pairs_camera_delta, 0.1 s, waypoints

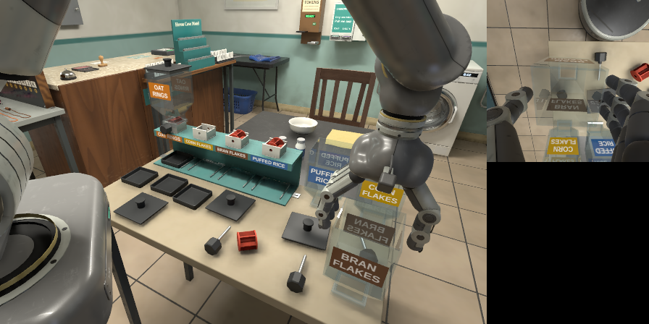R 226 109 485, -1 88 48, -85 -25 45, 121, tips 0 -73 176, 30 71 178, 0 71 178, -30 71 179. Base. Camera 512, 0 -88 -48

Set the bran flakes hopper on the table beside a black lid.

position x=+0 y=+0 z=+0 rotation rx=+0.0 ry=+0.6 rz=+0.0 grip=-9 thumb thumb_x=+0 thumb_y=+8 thumb_z=-1 index index_x=+0 index_y=-8 index_z=+0 middle middle_x=+0 middle_y=-7 middle_z=-1 ring ring_x=+0 ring_y=-7 ring_z=-1 | base forward=+1 left=+0 turn_left=+0.0
